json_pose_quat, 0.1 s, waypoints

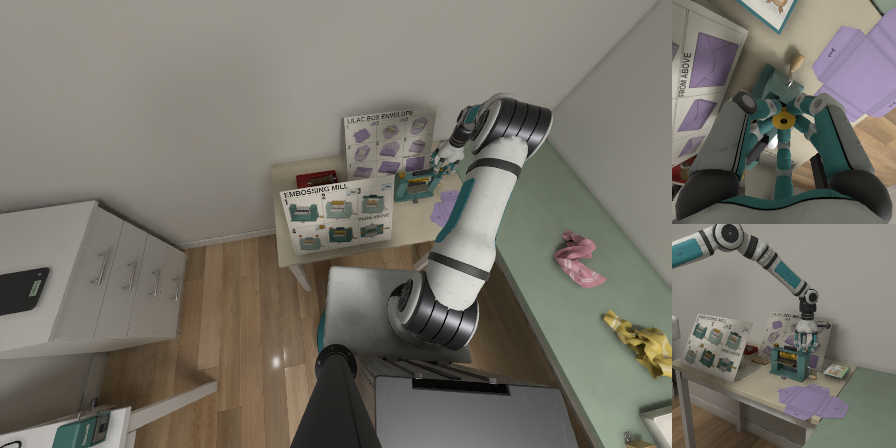R 681 -226 150, 0 0 -100, -99 12 0, 22, tips 0 -18 145, 18 -6 145, 11 15 145, -11 15 146, -19 -6 146. Base. Camera 7 189 921, 44 3 -90, 6 -100 0
{"arm": {"position": [0.681, -0.226, 0.150], "rotation": [0.000, -0.665, 0.747, 0.001], "gripper": 0.022, "thumb": [0.000, -0.018, 0.145], "index": [0.018, -0.006, 0.145], "middle": [0.011, 0.015, 0.145], "ring": [-0.011, 0.015, 0.146], "little": [-0.019, -0.006, 0.146]}, "base": [0.000, 0.000, 0.000]}

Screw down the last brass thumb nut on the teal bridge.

{"arm": {"position": [0.681, -0.225, 0.153], "rotation": [-0.001, -0.664, 0.748, 0.000], "thumb": [0.000, -0.019, 0.145], "index": [0.018, -0.006, 0.146], "middle": [0.010, 0.015, 0.145], "ring": [-0.012, 0.014, 0.146], "little": [-0.020, -0.006, 0.146]}, "base": [0.000, -0.001, 0.000]}
